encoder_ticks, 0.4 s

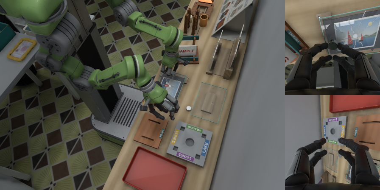R joints -4 -36 57 110 128 119 -41, 469 -216 191, 56 -15 -82, -83 -4 -56, 32, tips 19 -24 147, 18 24 146, -18 24 147, -18 -24 146. L joints -23 -44 87 60 50 -133 151, 372 73 64, -5 1 -100, -20 -98 0, 20, tips 19 18 147, 18 -18 147, -18 -8 143, -18 8 144. Torso joints 699. Base. Camera 596 -561 986, -28 42 -86, 92 39 -11
1997,1634,2698,3297,3507,3407,1587,32,19,-24,147,18,24,146,-18,24,147,-18,-24,146,1789,1549,3033,2727,2613,532,3761,20,19,18,147,18,-18,147,-18,-8,143,-18,8,144,699,0,0,2048

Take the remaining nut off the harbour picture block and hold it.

1997,1634,2698,3297,3507,3407,1587,126,19,-90,137,18,91,137,-18,91,137,-18,-91,137,1789,1548,3034,2727,2614,532,3761,5,19,13,145,18,-10,144,-18,-10,144,-18,10,145,699,0,0,2048
